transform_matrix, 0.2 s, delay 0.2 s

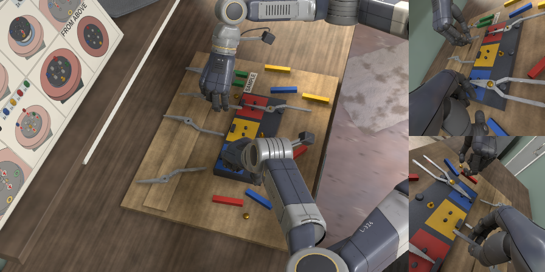R 568 -77 79, 1 0 -100, -1 100 0, 2, tips 15 37 124, 24 53 125, 6 54 125, -9 40 59, -21 39 54. L 454 102 68, 0 0 -100, -70 72 0, 13, tips 18 -27 107, 17 -66 108, 6 -44 74, -10 -40 66, -21 -39 59. Base. Camera 267 815 1094, 24 -59 -77, -95 -32 -5
right matrix: -1.000 -0.009 0.014 0.568 -0.009 1.000 -0.002 -0.077 -0.014 -0.002 -1.000 0.079; gripper: 0.002; thumb: 0.015 0.037 0.124; index: 0.024 0.053 0.125; middle: 0.006 0.054 0.125; ring: -0.009 0.040 0.059; little: -0.021 0.039 0.054
left matrix: -0.719 -0.695 0.000 0.454 -0.695 0.719 -0.001 0.102 0.001 0.000 -1.000 0.068; gripper: 0.013; thumb: 0.018 -0.027 0.107; index: 0.017 -0.066 0.108; middle: 0.006 -0.044 0.074; ring: -0.010 -0.040 0.066; little: -0.021 -0.039 0.059
base: 0.000 0.000 0.000

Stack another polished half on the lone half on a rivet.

right matrix: -0.999 -0.016 0.041 0.467 -0.017 1.000 -0.003 -0.098 -0.041 -0.004 -0.999 0.082; gripper: 0.000; thumb: 0.017 0.053 0.118; index: 0.022 0.045 0.122; middle: 0.005 0.045 0.121; ring: -0.010 0.041 0.057; little: -0.021 0.040 0.052
left matrix: -0.320 -0.947 0.000 0.443 -0.947 0.320 -0.001 0.151 0.001 -0.001 -1.000 0.069; thumb: 0.018 -0.027 0.108; middle: 0.006 -0.043 0.073
